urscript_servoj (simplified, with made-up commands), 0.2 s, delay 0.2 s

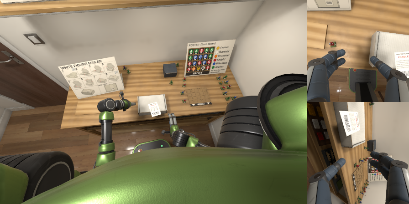R joints -52 -48 126 -18 -68 63, 283 -181 151, 86 -8 -50, 50 -5 87, 59, tips 0 -39 146, 12 38 146, -12 37 147. L joints -7 -13 115 40 -81 85, 451 105 161, 37 -3 -93, -9 -100 0, 59, tips 0 39 146, 12 -38 147, -12 -38 146. Torso joints 787. Base. Head -12 66. Camera 89 -14 949, 40 -9 -91, -21 -98 0
right: servoj([-0.9003, -0.8464, 2.2077, -0.3181, -1.1823, 1.0909])
right: rq_move(135)
right: set_thumb([0.000, -0.039, 0.146])
right: set_index([0.012, 0.038, 0.146])
right: set_middle([-0.012, 0.037, 0.147])
left: servoj([-0.1280, -0.2232, 2.0038, 0.6915, -1.4176, 1.4862])
left: rq_move(135)
left: set_thumb([0.000, 0.039, 0.146])
left: set_index([0.012, -0.038, 0.147])
left: set_middle([-0.012, -0.038, 0.146])
set_torso([0.787])
set_base([0.000, 0.000, 0.0000])
set_head([-0.2150, 1.1499])

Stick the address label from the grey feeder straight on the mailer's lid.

right: servoj([-0.7975, -0.7503, 2.1689, -0.2016, -1.2589, 0.8891])
right: rq_move(183)
right: set_thumb([0.000, -0.027, 0.146])
right: set_index([0.012, 0.026, 0.146])
right: set_middle([-0.012, 0.025, 0.147])
left: servoj([-0.2309, -0.0977, 1.8850, 0.6650, -1.4757, 1.6563])
left: rq_move(183)
left: set_thumb([0.000, 0.027, 0.146])
left: set_index([0.012, -0.026, 0.147])
left: set_middle([-0.012, -0.026, 0.146])
